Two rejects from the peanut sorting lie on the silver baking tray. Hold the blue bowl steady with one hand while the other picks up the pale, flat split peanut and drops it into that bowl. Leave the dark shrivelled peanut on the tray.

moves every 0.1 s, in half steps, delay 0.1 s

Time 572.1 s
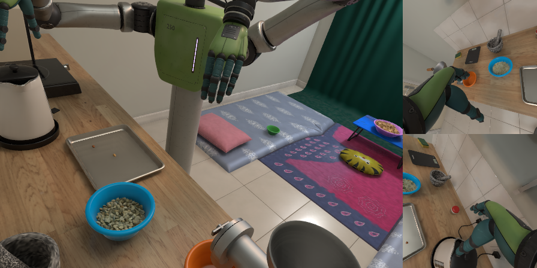C534 R398561417499600499475499403096t515488623i521606624m504606625r487607622l472604602e373567500 L516563395500600500524501597096t515512623i521394624m504394625r487393622l472396602e599505457

hold
Rm500498500
Ri498500500m500481499r500489501l500498501
Ri496500500m500456485r500458494l502476507
Ri495500500m502445462r502436467l506446496
Rm502458456r503449447l507439468
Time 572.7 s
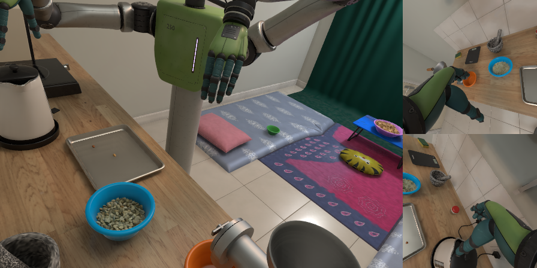C534 R398561417499600499475499403086t515488623i518605624m504573618r487578620l473590608e373567500 L516563395500600500524501597096t515512623i521394624m504394625r487393622l472396602e599505457

Ri498500500m502482468r502476456l505460455
Rl501489465
Rm500499494l500501483
Ri500499500m500500496r500501495 Lr500501500
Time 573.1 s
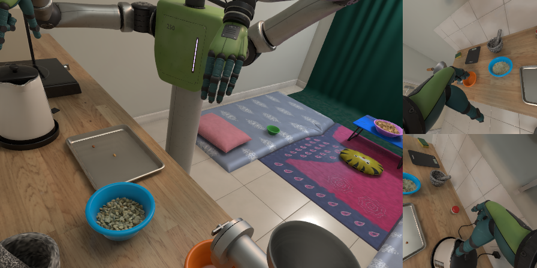C534 R398561417499600499475499403072t515488623i516605624m506544578r490539570l478539565e373567500 L516563395500600500524501597096t515512623i521394624m504394625r487393622l472396602e599505457

R504506501500498500500t500505501i500496501l501500497 L498504499499502502500t500494501i500506501m500506500r500506500l500504502
R510514500500494500500i500496501 L495510496499506502500t500489501i500511501m500512500r500512500l500509504
R522530502499488502500t500505501i500492501 L489524491496510502500t500488501i500512501m500512500r500512500
R536550503500484503500t500507501i500492501 L482538483495512503500t500487500i500512500m500512500r500512500
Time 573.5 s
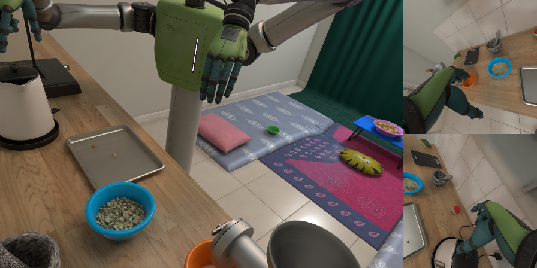C534 R399563417499600499478499402065t515492624i516601625m506544575r490540566l479539560e373568500 L515564394499600499527502596086t515504624i521403626m504402625r487402622l472402605e599505456

R543560504500482503500t500506500 L479546481493514505500t500488500i500511500m500512500r500512500l501505503
R546562503499480502500t500505500i500495500 L478548480493516505500t500488500i500511500m500512500r500512500l501509503
R545562505499480502500t499504500i499496500 L478546480493516505500t500487500i500511500m500512500r500512500l501513503
R543564506500480503500t499505500i499496499 L478548480493514505500t500498500i500501500m500500499r500505500l500510501
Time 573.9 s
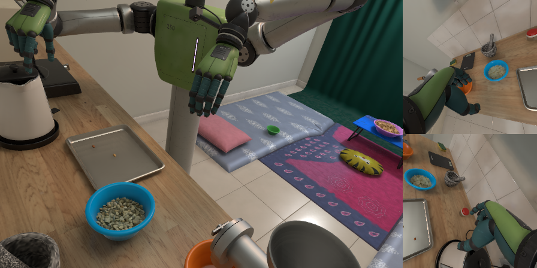C534 R409576418497600498492498400054t515499624i516592626m506544575r490540566l479539560e373576501 L510574390495600494537507592057t515489624i521417626m504417625r488417622l473411609e598508451

R545564505500480503500t500505499i500496495 L478548480493514505500t500494500i500502500m500501500r500504500l500508500
R545562505499480502500t500504497i500495493 L478548480493514505500t500499500i500504500m500505500r500503500l500502500
R545564505499480502500t500505493i500496492 L478548480493516505500t500497500i500505500m500505501l500503500
R546564503499482502500t500504493i500496492 L478548480493516505500t500498500i500504500m500505500
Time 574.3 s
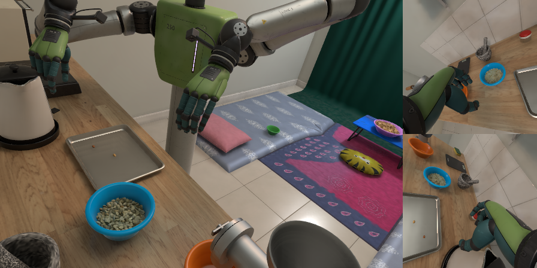C534 R418590419495600497507498400045t515505623i515586620m506544575r490540566l479539560e374584503 L505584385491599490547513587047t515484624i521422626m504422625r488423622l473420609e596512444

R546564503500482503500t500503494i500496492 L478546480492516507500t500496500m500500499
R545562505500480503500t500505491i500495493 L479546478492514507500t500491499i500504499m500501499l500501500
R545564505499480502500t501506491i501495494 L481548479493514505500t500499500i500502500m500501500
R546562503499480502500t501505492i501495496e509528505 L479548481493516505500t500502500i500499500
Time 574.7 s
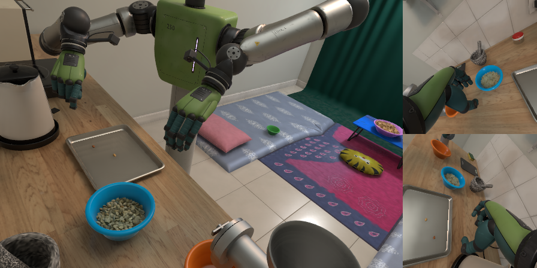C534 R428604420493600497522498402035t515511613i515579610m506544575r490540566l479539560e376592504 L501595380487598487556519581038t515478624i521426625m504424625r488424622l473422609e594518437

R546564503499480502500t501505495i501496498 L478548483493516505500i500498500
R545562505499482502500t501505498i501495500 L481548482493514505500
R545564505500482503500t500505499i500495500 L482550483493514505500
R545562505500480503500t500505500i500495500 L484552485493514505500
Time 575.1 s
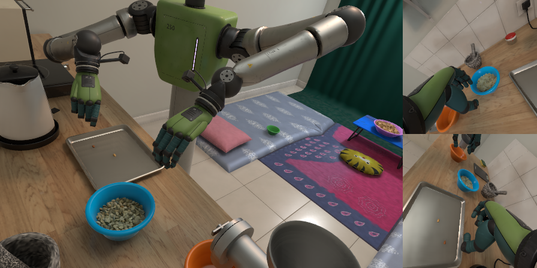C534 R438617421492600495535498406026t516518606i517574607m506544575r490540566l479539560e378598504 L496605377482597484564524573042t515481624i521425625m504425625r488424622l473422609e593526430

R546562503499480502500i500495500 L483552486493516505500
R545562505499480502500t501503500i501495500 L483552486492516507500
R540558504499480502500i501495500 L486546489492516507500
R533546503499480502500t501503500i501495500 L492540491493514505500
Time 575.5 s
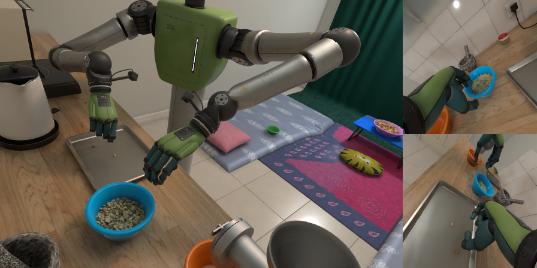C534 R447631421491599493549499413018t517523606i517568607m506544575r490540566l479539560e382605504 L492617373476595481572530563042t515482624i521425625m504425625r488424622l473422609e592538424

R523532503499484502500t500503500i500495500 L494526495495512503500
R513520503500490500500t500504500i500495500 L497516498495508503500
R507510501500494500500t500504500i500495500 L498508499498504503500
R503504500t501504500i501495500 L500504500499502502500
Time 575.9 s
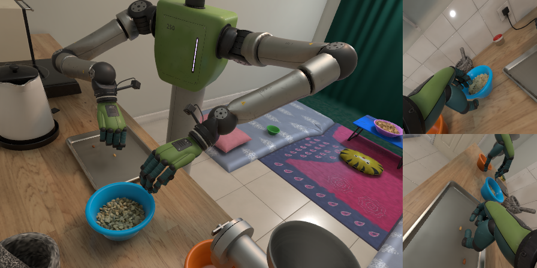C534 R452637422491599492558499419011t517526606i518562608m506544574r490540566l479539560e384609504 L491622372473594480575534556042t515482624i521425625m504425625r488424622l473422609e593546422

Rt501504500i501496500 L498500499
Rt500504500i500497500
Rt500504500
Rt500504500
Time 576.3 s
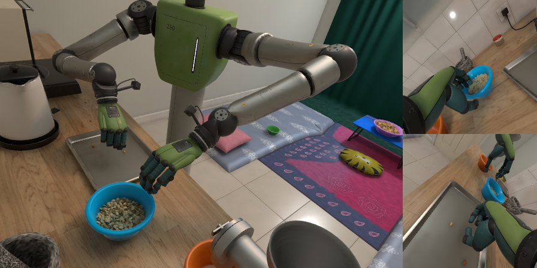C534 R452637422491599492559499419004t518531607i519557608m506544574r490540566l479539560e384609504 L491622372472594479576535555042t515482624i521425625m504425625r488424622l473422609e594547422

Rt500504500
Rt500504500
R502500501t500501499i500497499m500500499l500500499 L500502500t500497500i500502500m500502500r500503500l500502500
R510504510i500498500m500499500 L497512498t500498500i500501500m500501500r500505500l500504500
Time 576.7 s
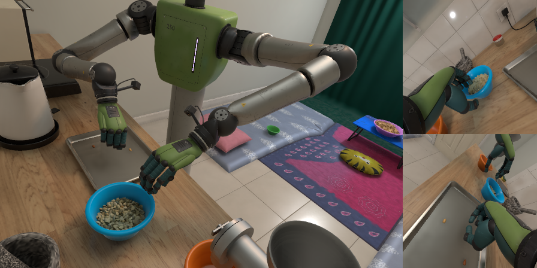C534 R452637422491599492558499419000t518536607i518557608m506544574r490540566l479539560e384609504 L491622372472594479576535555042t515481624i521425625m504425625r488424622l473422609e594547422

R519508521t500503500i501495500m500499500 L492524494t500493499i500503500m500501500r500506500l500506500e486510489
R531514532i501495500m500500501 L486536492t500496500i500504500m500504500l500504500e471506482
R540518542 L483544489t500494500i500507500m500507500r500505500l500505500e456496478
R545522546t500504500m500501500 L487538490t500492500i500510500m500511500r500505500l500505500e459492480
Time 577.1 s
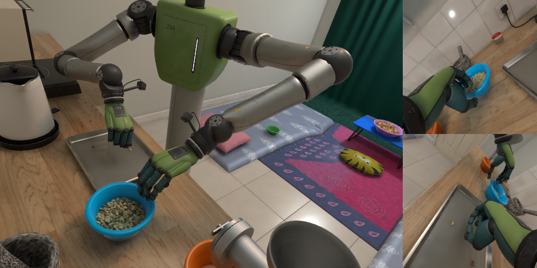C534 R457640427491599492558499419000t518538607i519552608m506543574r490540566l479539559e385611505 L488628371472594479576535555033t515476624i521429625m504428625r488430622l472428609e590549419

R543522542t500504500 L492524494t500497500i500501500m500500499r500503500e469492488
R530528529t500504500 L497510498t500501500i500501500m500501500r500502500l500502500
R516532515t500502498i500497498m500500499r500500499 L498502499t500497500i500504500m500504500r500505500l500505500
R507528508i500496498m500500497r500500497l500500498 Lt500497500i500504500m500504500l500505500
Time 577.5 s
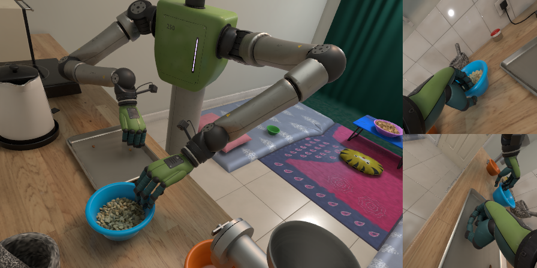C534 R465645435491599492558499419000t517541607i519552608m506544574r490540566l479539559e387616507 L487633370472594479576535555025t515472624i521433625m504433625r488434622l472432609e584547416

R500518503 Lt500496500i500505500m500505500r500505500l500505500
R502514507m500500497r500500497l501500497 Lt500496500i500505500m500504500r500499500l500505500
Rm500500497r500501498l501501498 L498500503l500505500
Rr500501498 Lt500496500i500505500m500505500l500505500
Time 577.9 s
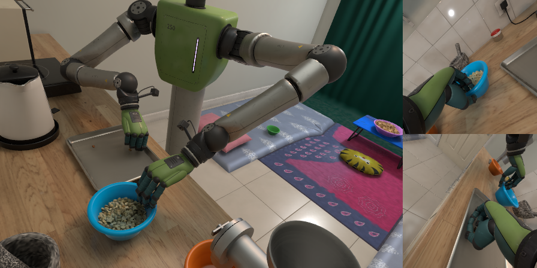C534 R466648435491599492559498419000t517540606i519551608m506544571r490540563l479539557e388618508 L487632369472594479576535555013t515467624i521440625m504440625r488438622l472439609e584547416

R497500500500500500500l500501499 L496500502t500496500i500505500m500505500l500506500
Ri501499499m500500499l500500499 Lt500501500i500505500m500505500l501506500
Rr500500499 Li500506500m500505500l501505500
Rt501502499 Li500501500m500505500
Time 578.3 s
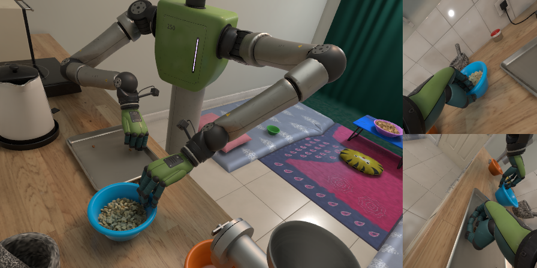C534 R466648435491599492559499419000t517540606i520551608m506544569r490541561l479540555e388618508 L487632370472594479576535555007t516467625i521445626m504445625r488436622l472444610e584547416

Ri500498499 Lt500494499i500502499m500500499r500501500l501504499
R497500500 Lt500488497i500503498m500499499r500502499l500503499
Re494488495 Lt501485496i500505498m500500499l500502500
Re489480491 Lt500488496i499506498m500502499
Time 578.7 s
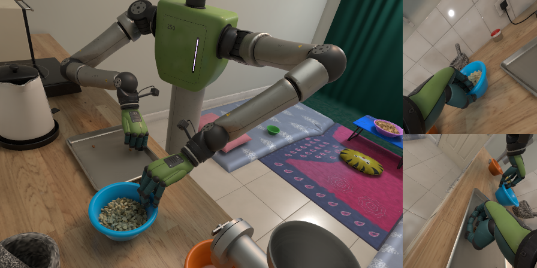C534 R466648435491599492559499419000t518540606i520551608m506544568r490541561l479540555e388618508 L487632370472594479576535555005t516466624i521445626m504446625r488437621l471447609e584547416

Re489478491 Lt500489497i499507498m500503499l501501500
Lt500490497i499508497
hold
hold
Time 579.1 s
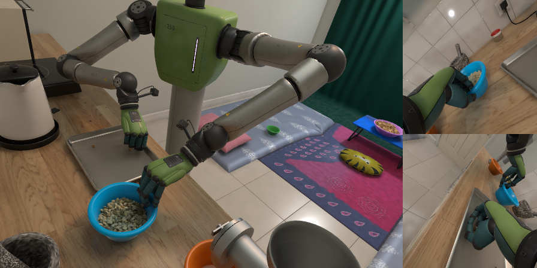C534 R466648435491599492559499419000t518540606i520551608m506544568r490541561l479540555e386614506 L487632370472594478576535555004t516465624i521445626m504446625r488438621l471448610e584547416

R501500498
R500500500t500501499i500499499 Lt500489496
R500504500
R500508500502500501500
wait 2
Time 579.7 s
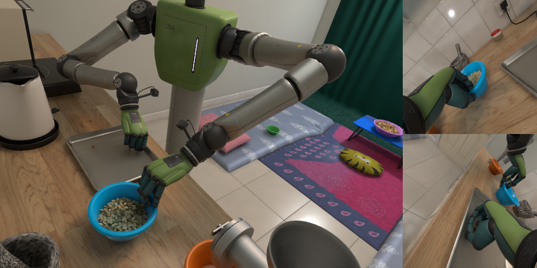C534 R466648435491599492559499419000t518539606i520551607m506544568r490541561l479540555e387614506 L487632370472594478576535555004t516465624i521445626m504446625r488438621l471448610e584547416

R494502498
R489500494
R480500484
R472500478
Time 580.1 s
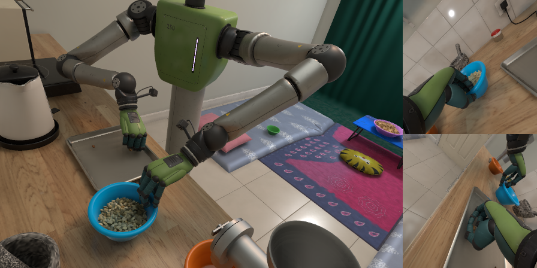C534 R464648434491599492559499419000t518539606i519551607m506544568r490541561l479540555e386614506 L487632370472594478576535555004t516465624i521445626m504446625r488438621l471448610e584547416

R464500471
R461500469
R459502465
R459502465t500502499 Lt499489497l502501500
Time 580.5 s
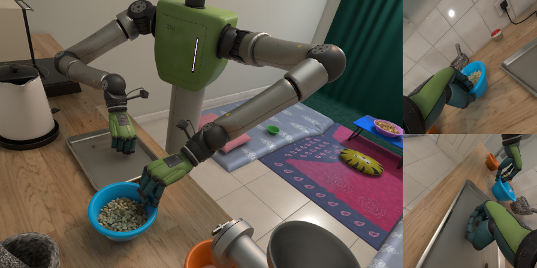C534 R456648428490599493559500419000t518539606i519551607m506544568r490541561l479540555e384611507 L487632370472594478576535555004t516465624i521445626m504446625r488438621l471448610e584547416

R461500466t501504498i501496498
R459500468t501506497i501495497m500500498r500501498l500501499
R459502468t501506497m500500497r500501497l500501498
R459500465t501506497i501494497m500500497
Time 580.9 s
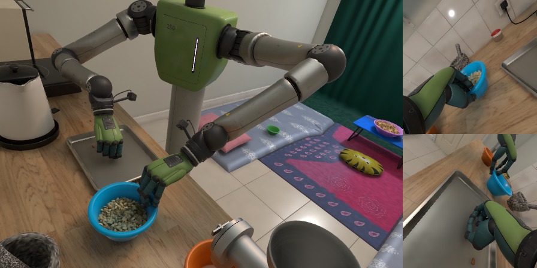C534 R448648420490599493559500419000t518540606i520550607m506544567r490541560l478541554e382608506 L487632370472594478576535555004t515465624i521445626m504446625r488438621l471448610e584547416

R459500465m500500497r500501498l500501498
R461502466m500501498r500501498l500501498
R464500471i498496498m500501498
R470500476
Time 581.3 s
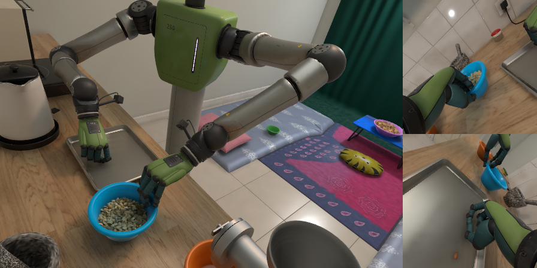C534 R439648413490599493559500419000t518540606i523549606m506544564r490542557l478542552e382606505 L487632370472594478576535555004t515465624i521445626m504446625r488438621l471448610e584547416

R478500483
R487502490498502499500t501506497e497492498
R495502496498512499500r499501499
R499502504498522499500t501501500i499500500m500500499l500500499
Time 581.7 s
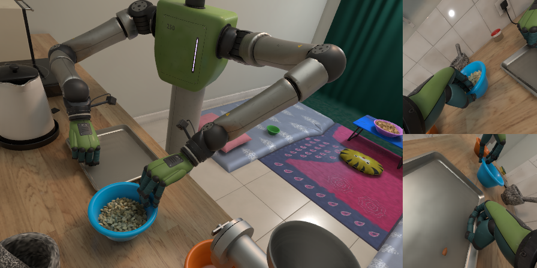C534 R435648410491599492557499418000t517540606i520550607m506545563r490543556l478542551e381605504 L487632370472594478576535555004t515465624i521445626m504446625r488438621l471448610e584547416

R501502506498524499500m500500502r500500501l501499501
R496502502498520499500t501501499m500499503r500499503l501499502
R492502497m500499504l501499503
R492502494r500499503
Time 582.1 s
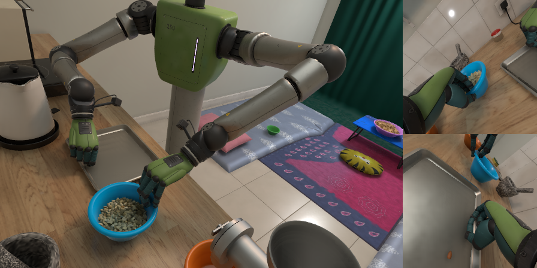C534 R435648410491599492544497410000t517539606i519551607m506544565r490542558l479541552e381606506 L487632370472594478576535555004t515465624i521445626m504446625r488438621l471448610e584547416

R491502493i500499500m500500502l500499502
R491502493
R491496493
R494490495m500500501
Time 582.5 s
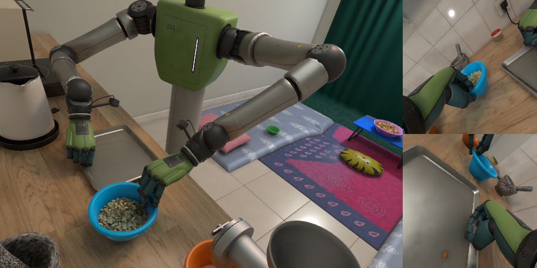C534 R433648409491599492544497410000t517539606i519551607m506544567r490542560l478540555e381606506 L487632370472594478576535555004t515465624i521445626m504446625r488438621l471448610e584547416

R497488495i501499499
R497490495
R498498499
R502508501
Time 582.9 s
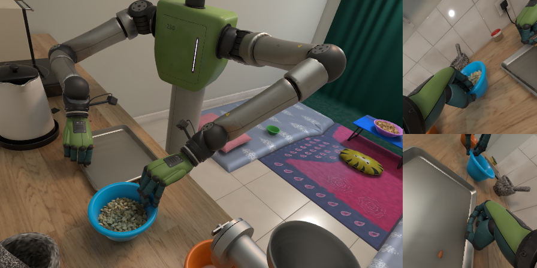C534 R432645408491599492544497410000t517539606i520551607m506544568r490542560l478540555e381605505 L487632370472594478576535555004t515465624i521445626m504446625r488438621l471448610e584547416

R503514502
R503514502
R505508504
R508504506
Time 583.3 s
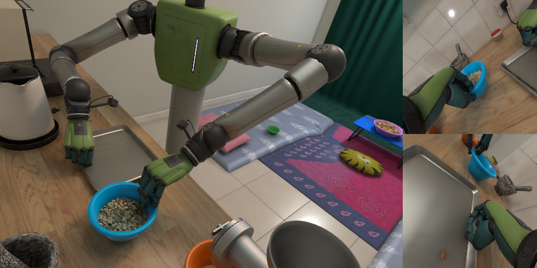C534 R433648409491599492544497410000t517539606i520551607m506544568r490542560l478540555e381606505 L487632370472594478576535555004t515465624i521445626m504446625r488438621l471448610e584547416

R511502509
R513498510500502500500
R509486507
R503474502500498500500
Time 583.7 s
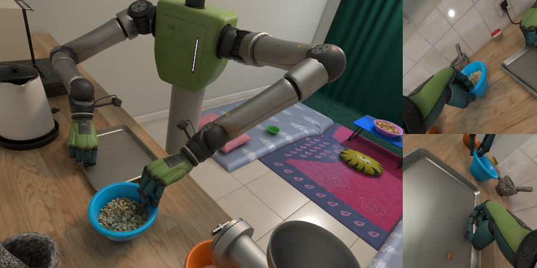C534 R435647410491599492543497410000t517539606i520551607m506544568r490542560l478540555e382607506 L487632370472594478576535555004t515465624i521445626m504446625r488438621l471448610e584547416

R498466493500490500500t500499500i499502500m500500502r500499502l501500501
R496468489500482503500t500494502i499508501m500500504r500498503l501499502
R493476489497482510500t500491501i499512501m500500506r500499505l501499504
R492484491492484514500i498511501r500500504l500499504
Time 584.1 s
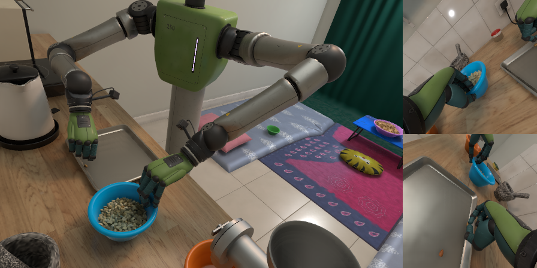C534 R434641409489599491551498414000t517536607i519556607m506544571r490540562l479539556e381603504 L487632370472594478576535555004t515465624i521445626m504446625r488438621l471448610e584547416

R495492496494492511500i499506500r500500502l500500502
Rr500500501l500500501
hold
Ri500499500
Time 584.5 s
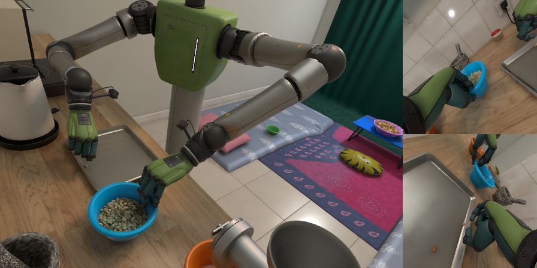C534 R433639408484598487555498417009t517530607i518564608m506544574r490540566l479539559e380602504 L487632370472594478576535555004t515465624i521445626m504446625r488438621l471448610e584547416

Rt500503500i500497500
R503506500500504497500t500505500i500495500
R506512499502508494500i500495500
R511520499503512492500i500495500
R513524500505516491500i501495500
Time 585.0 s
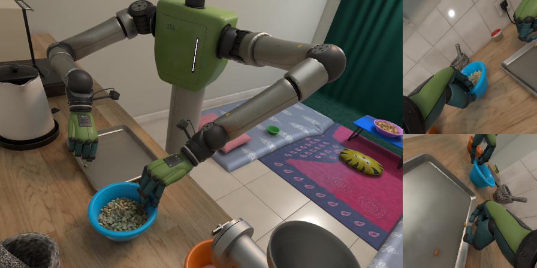C534 R434641408486598489552498415002t517535607i518559608m506544574r490540566l479539559e381603504 L487632370472594478576535555004t515465624i521445626m504446625r488438621l471448610e584547416

R512528502505514491500t500501500i501495500
R507528501502510494500t500502500i501495500
R506522499t500503500i500496500
R503516500t500503500
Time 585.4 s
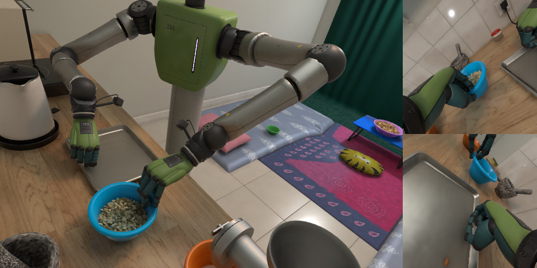C534 R437647409491599492544497410000t517536607i519553608m506544574r490540566l479539559e383607504 L487632370472594478576535555004t515465624i521445626m504446625r488438621l471448610e584547416

R495506496t500504500
R489504494t500505500i500499500
R486504492
R487502490t500501499i500498499
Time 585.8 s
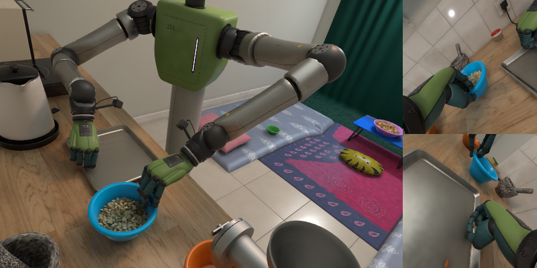C534 R436648408491599492544497410000t517540607i519552608m507544574r490540566l479539559e383607504 L487632370472594478576535555004t515465624i521445626m504446625r488438621l471448610e584547416

R489498491t501503497i501495497m500500498r500500498l500501498
R492492494t501506496i502493496m500500497r500500497l501500497 Lt499490497m500501499l502502499
R492488497t501504498i501495498m500500497l501500497
R495490496t500503498i500496498m500500497r500500497l501501497
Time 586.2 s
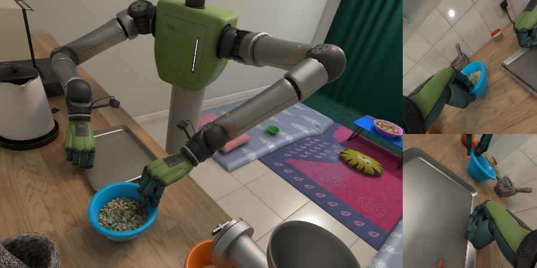C534 R434646406490599492544497410000t518540606i521550607m507544572r490540564l479539557e383606503 L487632370472594478576535555004t515465624i521446626m504446625r488438621l471448610e584547416

R498498499t501504498m500500497r500500497l500500498
R503506502t500505497i500496497m500500497l500500498
R503512502t501506497i501495497m500500497r500500497l500500498
R503514502m500500497l500501498
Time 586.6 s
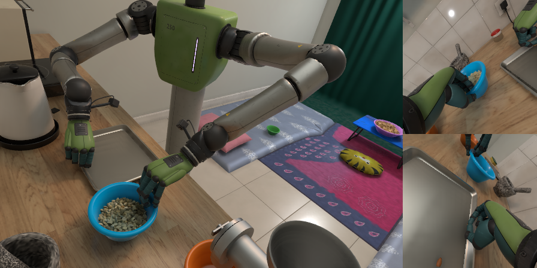C534 R434646406490599492544497410000t517540606i519550607m507544568r490540561l479539555e383606503 L487632370472594478576535555004t515465624i521446626m504446625r488438621l471448610e584547416

R505510504t501506497m500500497r500501497l500501498e499498502
R508506506t501505498i501496498m500500497l500501498
R509502507t501506497i501495497
R514498511m500501498r500501499l500501499
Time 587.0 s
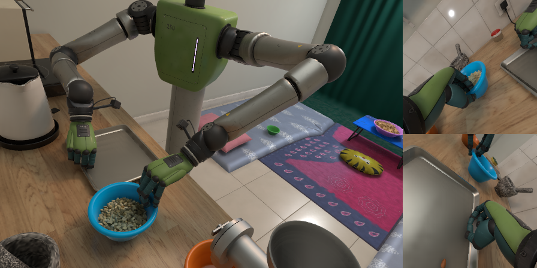C534 R435648407490599492544497410000t517540606i520550607m507544565r490541557l478541552e383606503 L487632370472594478576535555004t515465624i521446626m504446625r488438621l471448610e584547416

R509488507l500501499
R503474502
R498466493500492500500t500502498i499498498m500500502r500500501l500500501
R496468489502482501500t500495501i498506500m500499507r500499504l500499503
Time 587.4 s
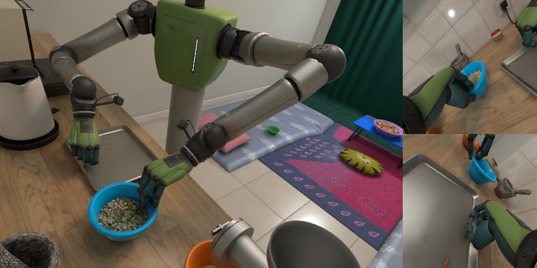C534 R437644408490599492544497410000t518540606i521550607m507545563r490542557l478542551e382606503 L487632370472594478576535555004t515465624i521446626m504446625r488438621l471448610e584547416

R494474488498480509500t500491502i498512501m500500508r500499509l501497506
R492484491492484514500t500491502i498511501m500499508l501498507
R495492496491492511500t500494501
Rt500498499m499500503
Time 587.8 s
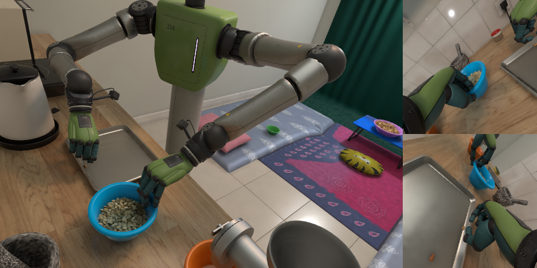C534 R435639406485598487556498417006t517532608i518561608m507544572r491540565l479539558e382602501 L487632370472594478576535555004t515465624i521446626m504446625r488438621l471448610e584547416

Ri500501500l500500501
R498500499
R500502500501502498500t500503500i500497500
R500508503506508492500t500505500i500495500
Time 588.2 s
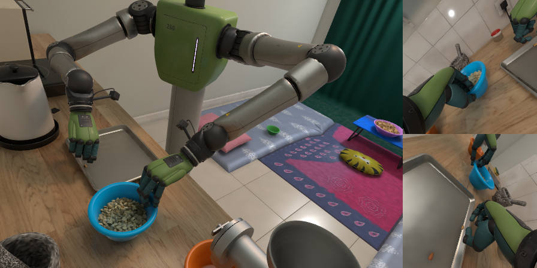C534 R435639406484598487555498417008t517531607i518563608m506544574r490541566l479539559e381602502 L487632370472594478576535555004t515465624i521446626m504446625r488438621l471448610e584547416

R502518507512516484500
R503532510513518480500i501495500
R504538511511516483500i501495500
R501534508507510491500t500501500i501494500
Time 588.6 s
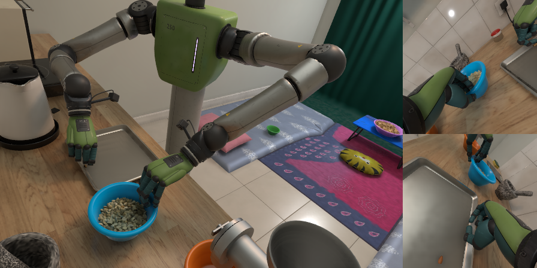C534 R436644408495600496546499411000t517536607i519558608m506544574r490541566l479539559e382604502 L487632370472594478576535555004t515465624i521446626m504446625r488438621l471448610e584547416

R499520502t500502500i500494500
R497510498t500503499i500496499
R492506494500500500500t500503500
R491504493t500504500
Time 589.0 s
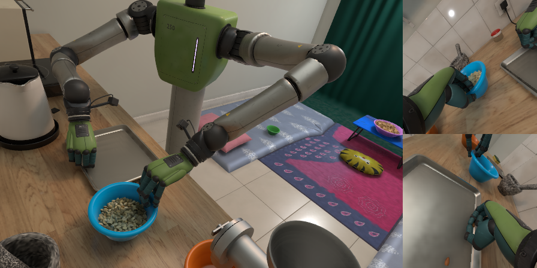C534 R436648408497600498544499410000t517538606i519551607m506544574r490541566l479539559e383606503 L487632370472594478576535555004t515465624i521446626m504446625r488438621l471448610e584547416

R491502493t500504500
R489498494t500502500i500500501 Lm500501500
R491492495t500502498i500497499
R494488495t501504497i501494497m500500497r500500497l500500498
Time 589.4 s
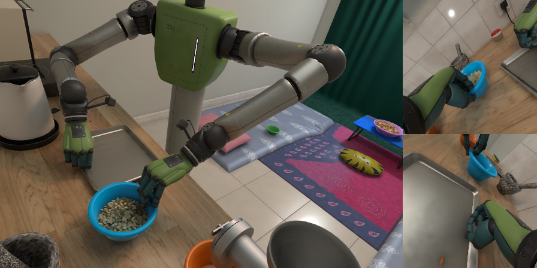C534 R434647407497600498544499410000t517540607i519552608m506544574r490541566l479539559e383606503 L487632370472594478576535555004t515465624i521446626m504446625r488438621l471448610e584547416

R497488495l501500497
R500496500i501496498m500500497
R503506502i501496498m500500497r500500497l501501497
R503514502t501505497m500500497
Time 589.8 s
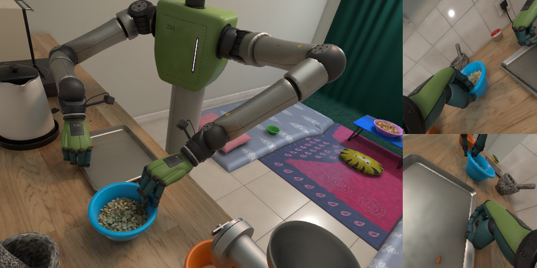C534 R433646407497600498544499410000t517540606i519550607m506544571r491540563l479539557e383605503 L487632370472594478576535555004t515465624i521446626m504446625r488438621l471448610e584547416

R503514502t501506497i501495497m500500497r499500497l500500498
R505508504i501494497m500500497r499500497l500500498
R506504505m500500497l500500498
R509502507t500502499i499498499m500500497r500501497l500501498
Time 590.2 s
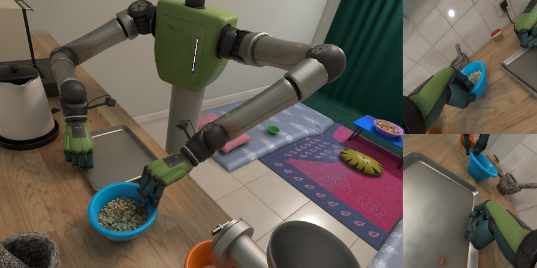C534 R434648407497600498543499410000t518540606i521550607m506544567r490540559l479540554e383606503 L487632370472594478576535555004t515465624i521446626m504446625r488438621l471448610e584547416

R511498509i498500499m500501498r500501499l500501499
R508486506t501505498i499497498m500500501r500501500l500501500
R503474502499498502500t501506497i501495497m500500501r500501501
R501466493494490508500t501502498i501499498m500500502r500500502l501500502
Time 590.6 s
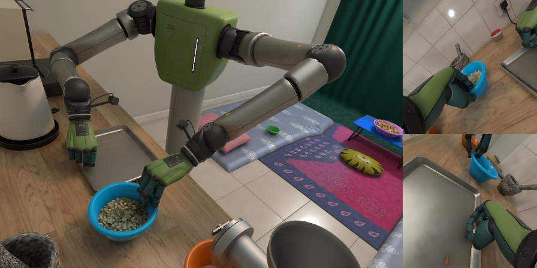C534 R436646409497600498544499410000t517540606i519551607m506544565r490541558l478541553e383606503 L487632370472594478576535555004t515465624i521446626m504446625r488438621l471448610e584547416

R500468487489482514500t500495501i499506500m500498504r500500504l501498503e494474488
R497474488488482518500t500491502i498512501m500499508r500499503l501498504
R493484492488486518500t500491502
R495492493491492511500m500501504r500500502l500499503
